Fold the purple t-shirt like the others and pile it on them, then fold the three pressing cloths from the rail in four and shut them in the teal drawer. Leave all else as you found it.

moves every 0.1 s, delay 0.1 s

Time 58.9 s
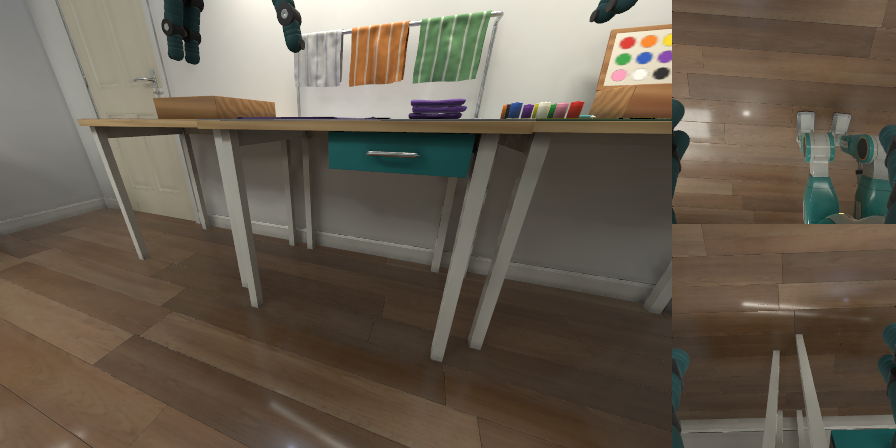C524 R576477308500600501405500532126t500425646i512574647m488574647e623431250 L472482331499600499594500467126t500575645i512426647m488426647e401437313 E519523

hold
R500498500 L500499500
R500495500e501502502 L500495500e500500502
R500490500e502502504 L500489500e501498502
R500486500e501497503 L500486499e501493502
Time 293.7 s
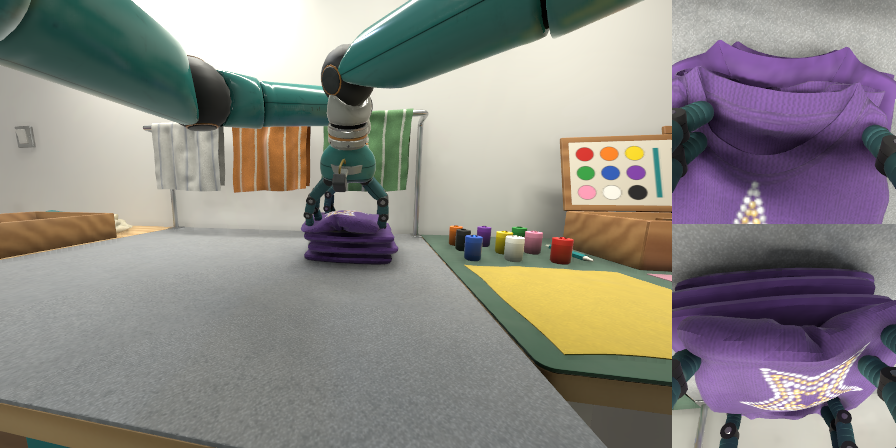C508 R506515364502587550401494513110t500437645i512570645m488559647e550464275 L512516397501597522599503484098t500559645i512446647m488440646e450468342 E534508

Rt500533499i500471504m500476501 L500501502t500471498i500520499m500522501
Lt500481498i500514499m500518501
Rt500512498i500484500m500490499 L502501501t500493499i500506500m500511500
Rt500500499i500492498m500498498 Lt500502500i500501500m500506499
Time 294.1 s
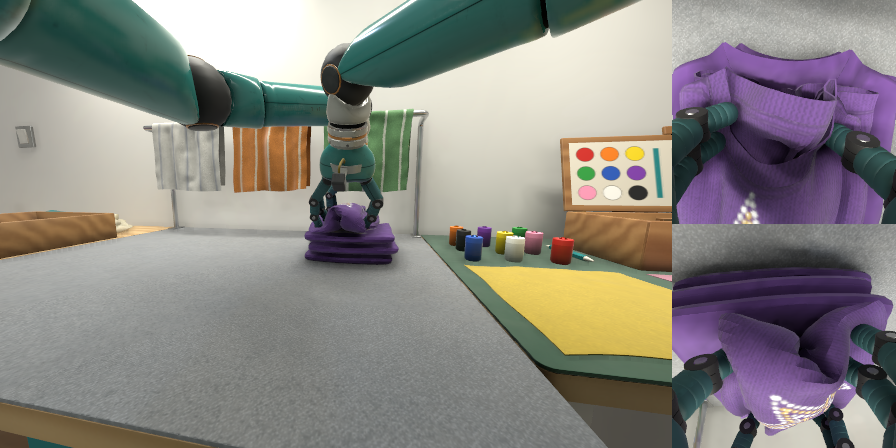C508 R505515364501586550401494513057t500469646i512548649m488537648e550464275 L511516398501597522599503484054t500531644i512465646m488454648e451468342 E534508

Rt500495499i500495498 L502502501t500496499i500507499m500513498
R501501500t500503499i500487498m500492498 Lt500497500i500506499m500510499
Rt500504499i500490498m500493499 Lt500498500i500504499
Rt500503500i500493499m500495500 Lt500500501i500502500m500506500
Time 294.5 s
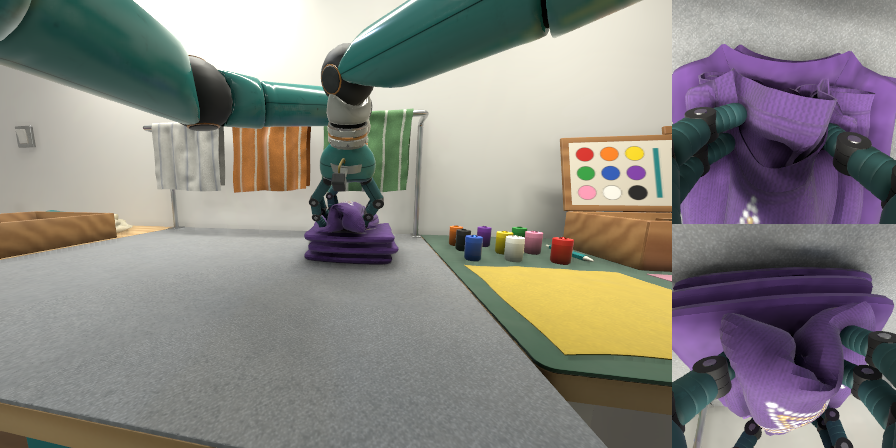C508 R505515364502587550401494513053t500468645i512542647m488534646e550464275 L511516398501597522599503484047t500529644i512470646m488460646e451468342 E534508

R501501501t500502500i500495499m500497500
Lt500501501i500500501m500504500
Rt500500501i500497500m500499500 Lm500504500
hold
R500496500 L501497501
R500489499 L501491500
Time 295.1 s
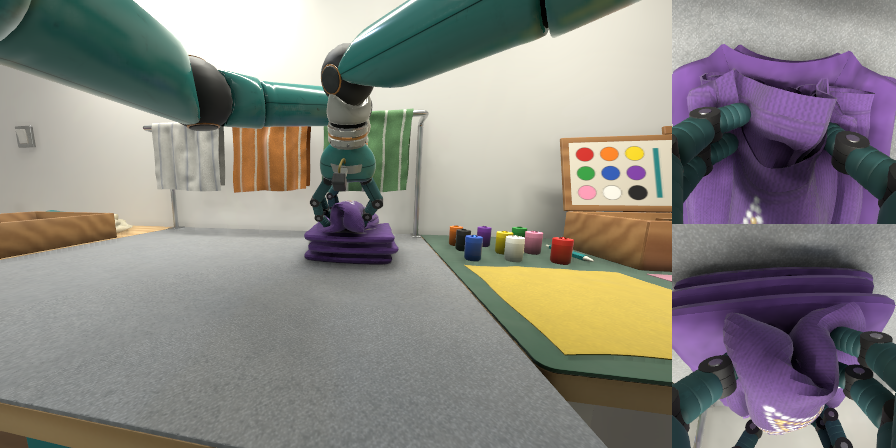C508 R505515364502587550401494513048t500469645i512538646m488530646e550464275 L511516398501597522599503484048t500531645i512470647m488461646e451467342 E534508

R501483497e504486498 L501484499
R500479496 L500480499
R500476496 L500477498i500501500
R500475497 L500477498t500510500i500490500m500496500
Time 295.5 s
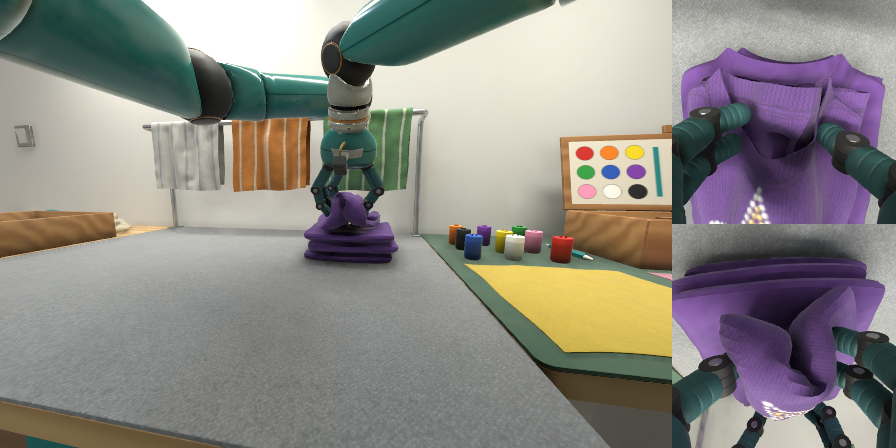C508 R505507363502587550401495513047t500469646i512536646m488530646e551458275 L511508398501597522599502484047t500531645i512470647m488464646e451464342 E534508

R500478497 L500480499t500519500i500482500m500487500
R500482497t500494500m500506501 L500484499t500524500i500476500m500481500
R500488498t500485500i500508501m500514501 L501489499
Rt500478500i500517500m500522500 L500495500
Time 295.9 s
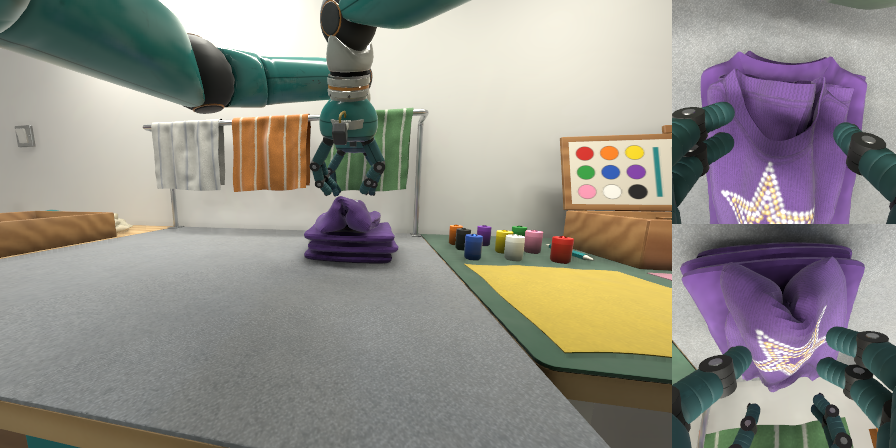C508 R506498362502587550401495513050t500467646i512536646m488532647e551454274 L511500397501597522599502484082t500550646i512451647m488451647e452461341 E534508

Rt500475500i500523500m500525500 L500499500
hold
hold
hold
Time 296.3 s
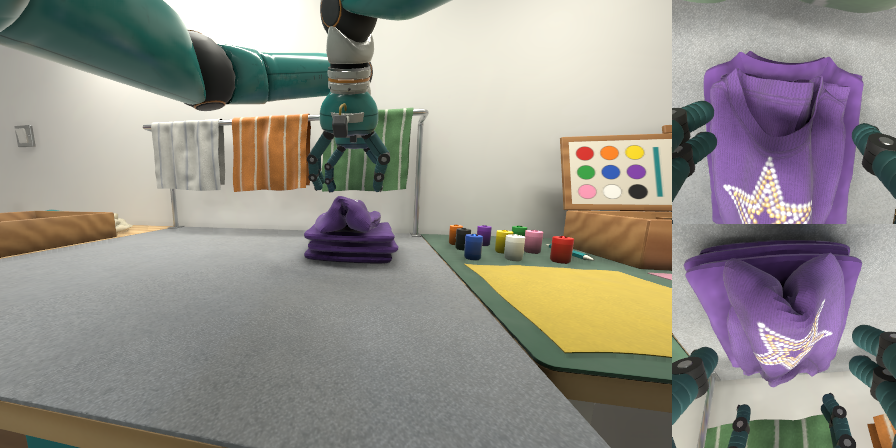C508 R506497362502587550401495513099t500441646i512558647m488558647e551453274 L512500397501597522599502484093t500556646i512445647m488445646e453460341 E534508

hold
hold
R503497497500496499500t500496500i500504500m500504500 L497496499499496498500t500504500i500495500m500495500
R507493494499492498500t500494500i500506500m500506500 L493492497498492496500t500511500i500489500m500489500
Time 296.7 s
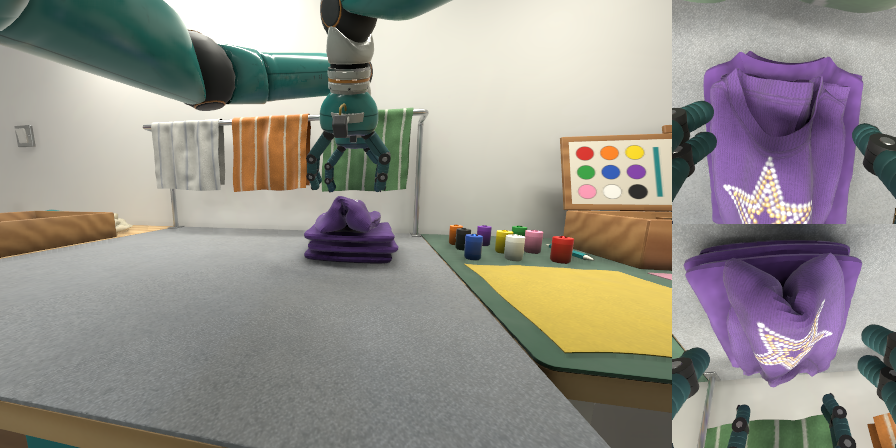C508 R506497362502587550401495513103t500439646i512560647m488560647e552453274 L512499397501597522599502485094t500556646i512445647m488445646e452460341 E534508

R509491493498490498500 L492490496498491496500t500510500
R508491492498489498500 L492491496498490496500
R508492492498489497500 L491490496497489495500
R509492493498489497500 L491490496497489494500
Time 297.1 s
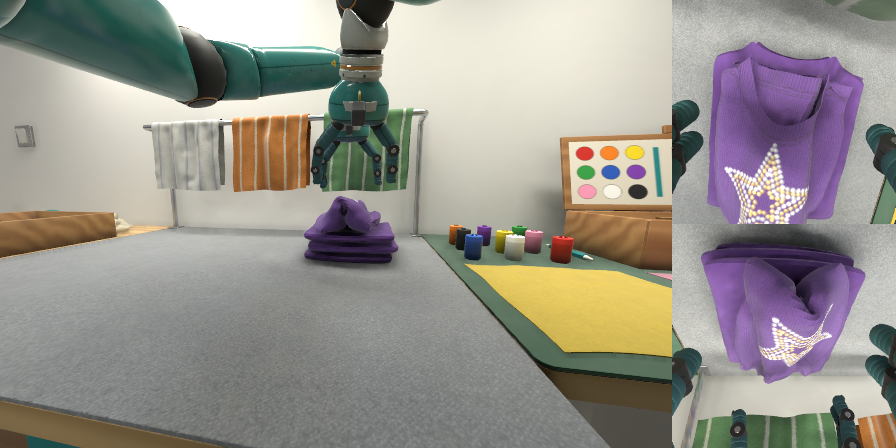C508 R509493358497588548400498497114t500434646i512565647m488565647e559451273 L508495396505598520600495500114t500566646i512435647m488435647e448459341 E534508

R509492493497488497500 L491491495497489494500
R509493494497487497500 L491493495496488494500
R509495496498486497500 L490495495496487494500
R508497497498485497500e509499498 L490497495496487494500
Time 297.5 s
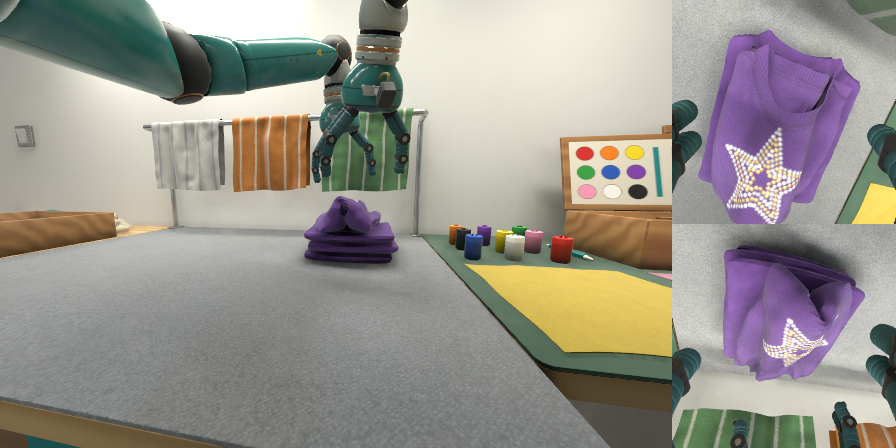C508 R513490356493589544402503479115t500433646i512565647m488565647e564451272 L504492393511598516597487518115t500567646i512435647m488435647e442458340 E534508

R508499498499485497500e509499498 L489498494495486495500
R508500498501485497500e512501498 L489499494493484496500
R508501499501484497500e512503497 L490501494492484496500
R508499499501483497500 L490500494493484496500
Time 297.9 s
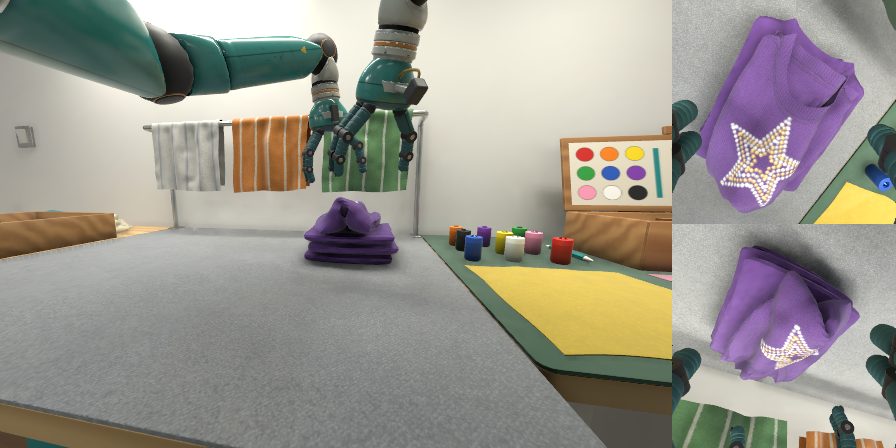C508 R516490354487590542410507457115t500433646i512565647m488565647e569451271 L500491391515598511590482540115t500567646i512435647m488435647e437459339 E534508

R508501499501483496500 L489501494493483497500
R508500499502483497500 L489500494493483496500
R507501500502483497500 L490500494493483496500
R507501500501483497500 L490500494493484496500
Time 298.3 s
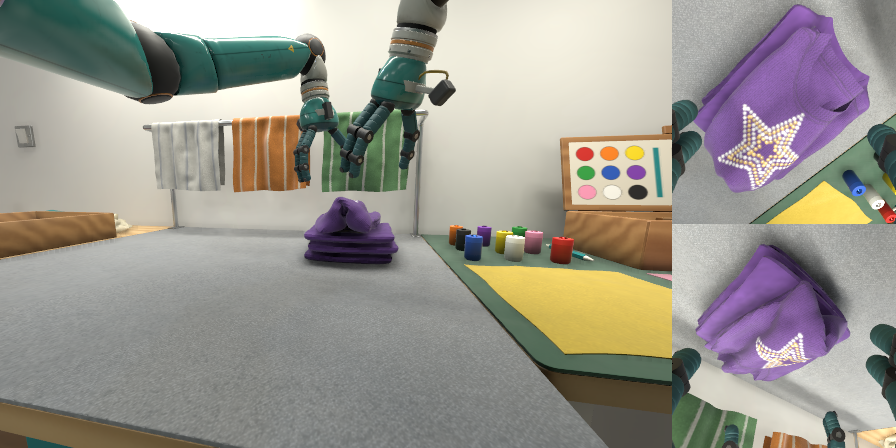C508 R520490354481590540425513435115t500433646i512565647m488565647e573453270 L495491388518598505575483563115t500567646i512435647m488435647e432459338 E534508

R507500500501483497500 L490501494492484496500
R506500501502484497500 L491501494492484496500
R505501501502485497500 L492501494493485497500
R505501501501486497500 L492501494494486497500
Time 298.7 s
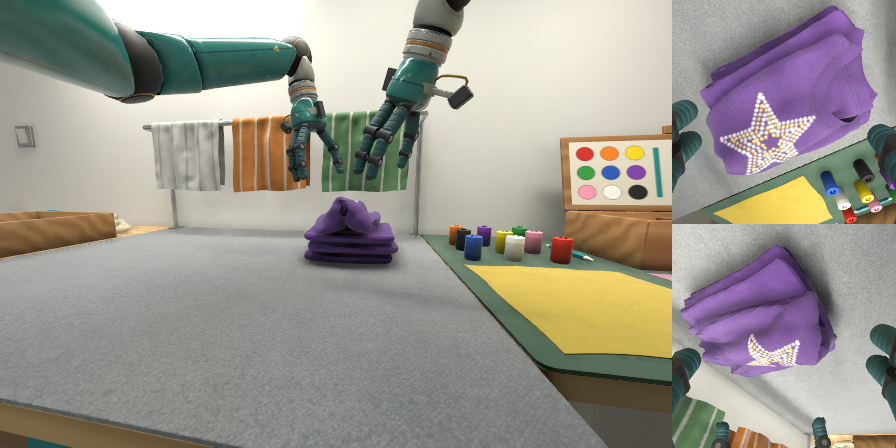C508 R522490354476590537444518419115t500433646i512565647m488565647e574455270 L491491385523597499556487582115t500567646i512435647m488435647e426459337 E534508

R504501501501486497500 L492500495494486497500
R502501501501487497500 L493501496494487497500
R502501502501488497500 L494501496495488497500
R502500502501489498500 L494501495495489497500
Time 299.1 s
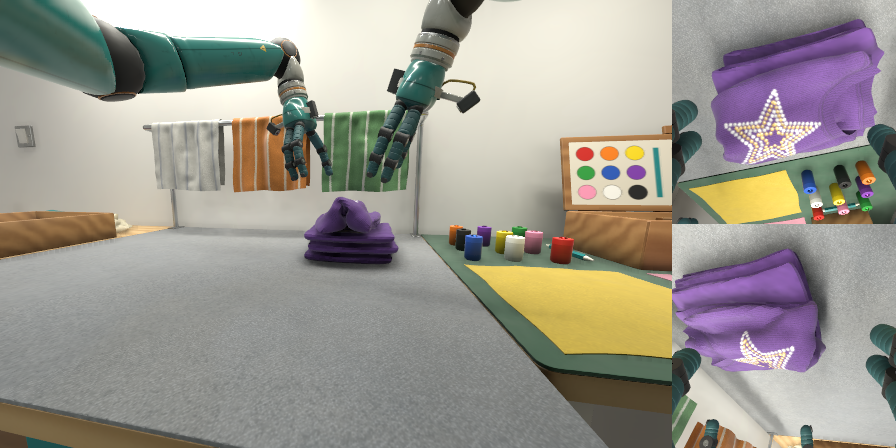C508 R524491355473590533462521410115t500433646i512565647m488565647e573456271 L488492383528596496538492592115t500567646i512435647m488435647e422459335 E534508

R502500502501489498500 L494501496495489497500
R501501502501490498500 L495501496496490498500
R501501502501490498500 L496501496496491498500
R501501502501491498500 L496501497496492498500
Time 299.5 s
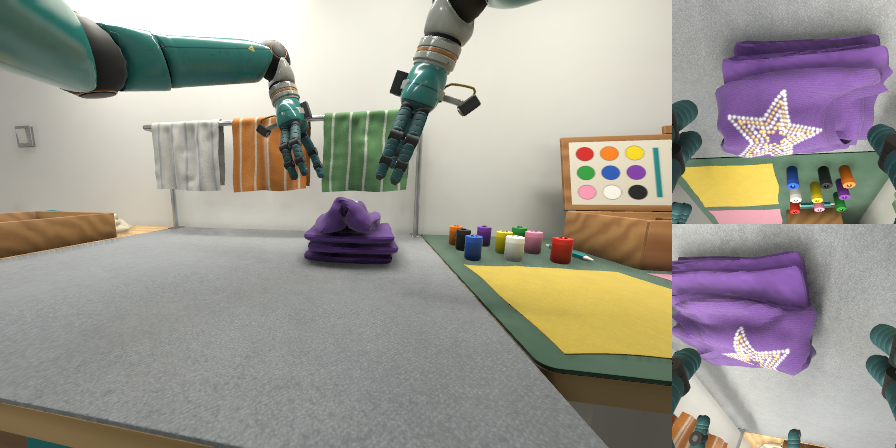C508 R524491355470591530478524405115t500433646i512565647m488565647e570456272 L486492381532595495523497597115t500567646i512435647m488435647e417459333 E534508

R500501501500495499500 L497501498497495499500
hold
R501500500500500500500
hold
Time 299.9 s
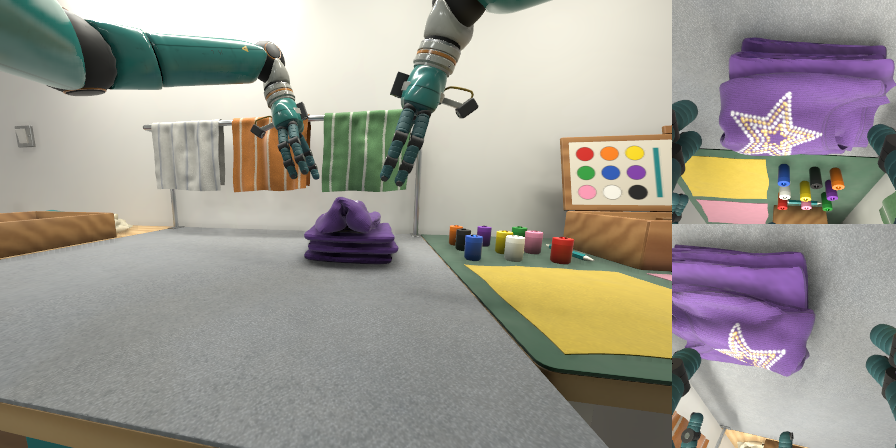C508 R524491356470591528484524404115t500433646i512565647m488565647e569456272 L485492380533594494516500599115t500567646i512435647m488435647e416459332 E534508

L501500500
R501500500 L502500500 B500500501
R503500499500501500500 L504500500 B500500503
R506500498 L506500500 B500501505
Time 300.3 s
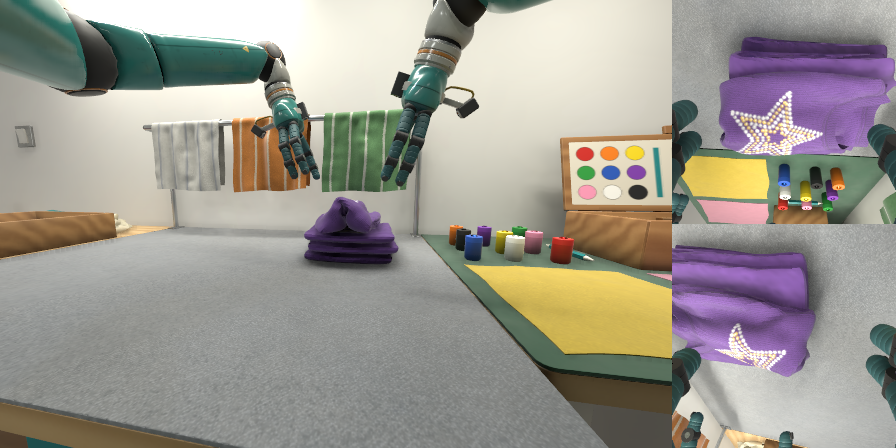C508 R525491356470591528484524404115t500433646i512565647m488565647e570456272 L486492380533594494517500599115t500567646i512435647m488435647e417459332 E534508

R508500497500501500500e510498497 L508500499500501500500 B500501507
R509500497500502500500e512497496 L510500499500502500500 B501501508
R511500496500502500500 L514500498501503500500 B501502510
R513500495500502500500 L517500498500503500500 B501502512
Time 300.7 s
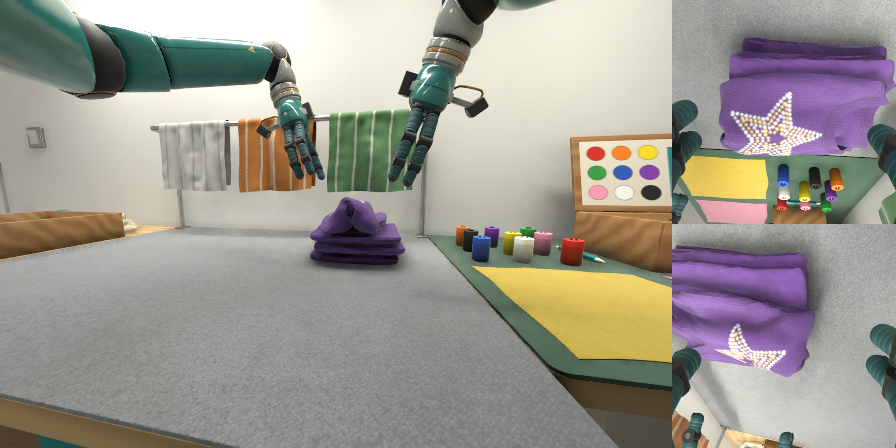C508 R529491354471591529482524405115t500433646i512565647m488565647e574456271 L490493380533594493519500598115t500567646i512435647m488435647e419460334 E534508

R514500494500503500500 L517500498500503499500 B501502514
R516500492500503500500 L519500497500503500500 B501502516
R518500492500503500500 L521500497500503500500 B501502517
R520500492500504500500 L523500497500503500500 B501502518
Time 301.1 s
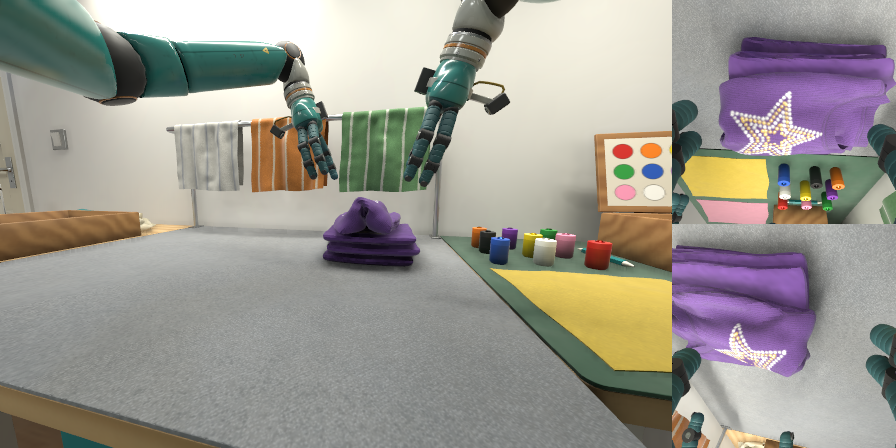C508 R535491352472591530478525406115t500433646i512565647m488565647e582457268 L498492379533594492523500597115t500567646i512435647m488435647e425461336 E534508

R521500491500504500500 L524500496500504500500 B501503519
R521500489499504500500 L526500495500504500500 B501503520
R521500488499504500500 L526500494500504500500 B502503522
R523500488500504500500e522500486 L527500493500504500500 B502503523
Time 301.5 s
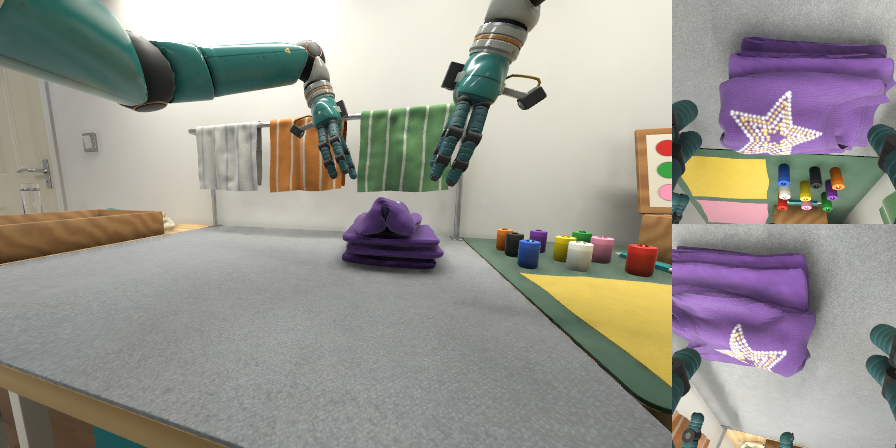C508 R544491347474591532472524407115t500433646i512565647m488565647e591458264 L508493377532594490529500596115t500567646i512435647m488435647e434462339 E534508

R524501487500505500500e522499485 L529500493500504500500e522498505 B502504523
R524501486500505500500e522501484 L529500492500505500500 B501504523
R524500486500505500500e520500485 L529499492501505499500 B501503524
R524500485500504500500e519500485 L529500491500505500500 B501503524
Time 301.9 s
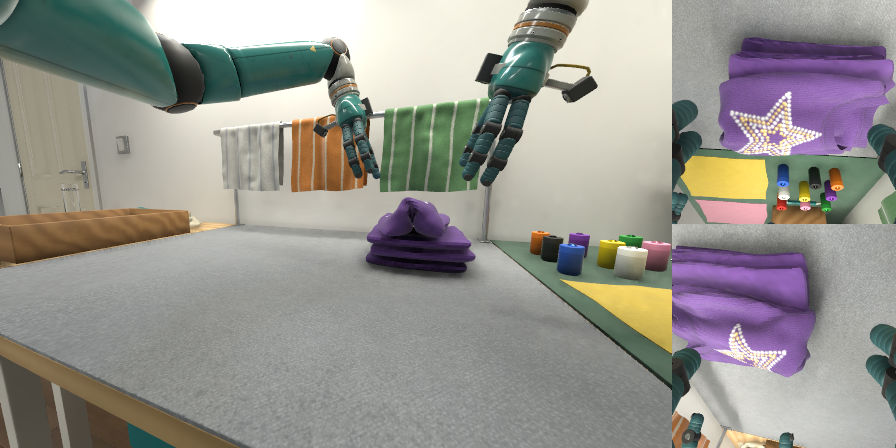C508 R555491342476591534466525409115t500433646i512565647m488565647e600458257 L521493373532594488535500594115t500567646i512435647m488435647e444462341 E534508

R523500485500504500500e518500484 L529500490500505500500 B502503524
R523501485499505500500 L529500490500505500500 B502504524
R522500485499505500500 L528500490500504500500 B502504524
R521501484500504501500 L527501489500504500500 B501503523
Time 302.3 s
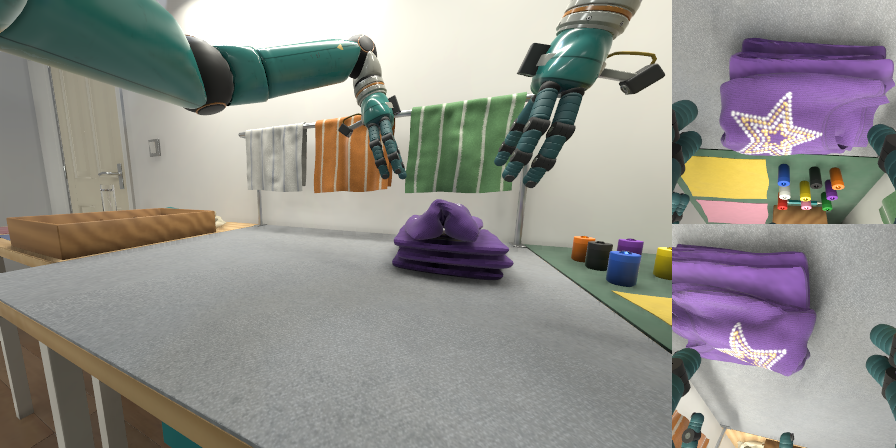C508 R565492335479591535459524412115t500433646i512565647m488565647e608459249 L533493369531594485542500591115t500567646i512435647m488435647e455462341 E534508

R521499484500504501500 L527499489500504499500 B501503523
R521499484500504500500 L526499489500504500500 B502503522
R518500485500504500500 L524500490500504500500 B502503521
R517501486500504500500 L522501490501504500500 B501503520
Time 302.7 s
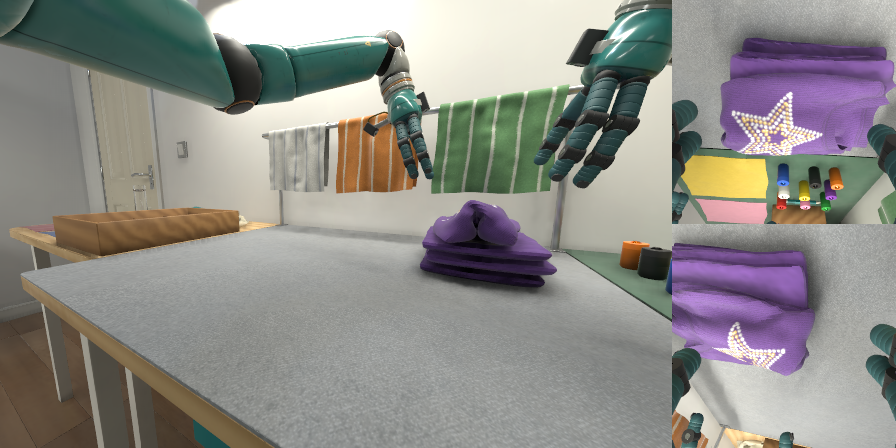C508 R574492328481591537454525415115t500433646i512565647m488565647e615460241 L545493364530594483548501588115t500567646i512435647m488435647e465462340 E534508

R517500485500504500500e511497483 L521500489501504500500 B501503519
R515499486500504500500 L519499490500504500500 B501502518
R514500488499503500500 L518500491500503500500 B501502516
R513501489499503500500 L517500491500503500500 B501502515
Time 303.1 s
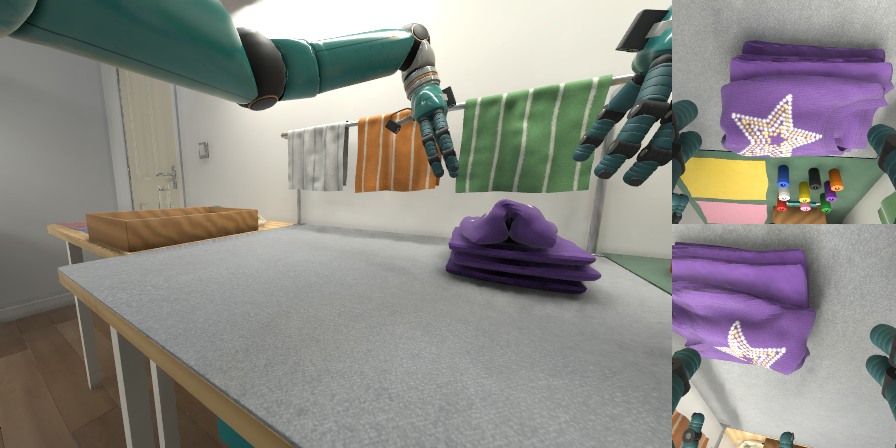C508 R581491322483591538449525418115t500433646i512565647m488565647e619459234 L554493360529594482553500585115t500567646i512435647m488435647e474461338 E534508

R510500490 L515500492 B501502513
R509499491500502500500 L512500493500502500500 B501502511
R508500492500502500500 L510500494500502500500 B501501509
R506500494 L508500496 B501501508
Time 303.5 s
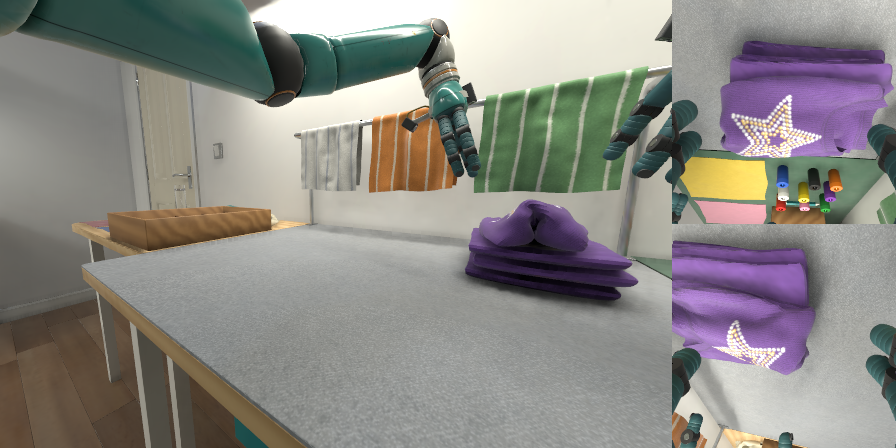C508 R586491318484591538446524419115t500433646i512565647m488565647e622459229 L560493356528594481556500583115t500567646i512435647m488435647e479460337 E534508

R505500496500501500500 L507500496500501500500 B500501506
R503500497 L504500498 B500501504
R501500498 L502500499
hold
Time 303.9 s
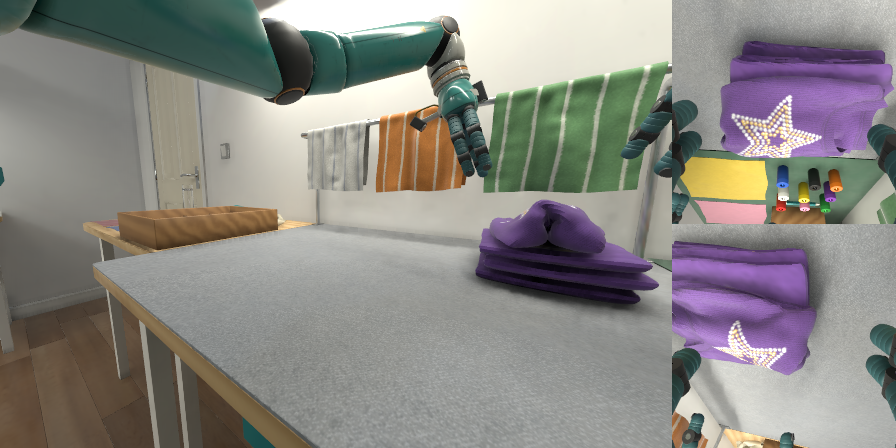C508 R587491316485591538445524420115t500433646i512565647m488565647e623459227 L562493355528594480557500582115t500567646i512435647m488435647e482460336 E534508

hold
hold
hold
E497499
E479498
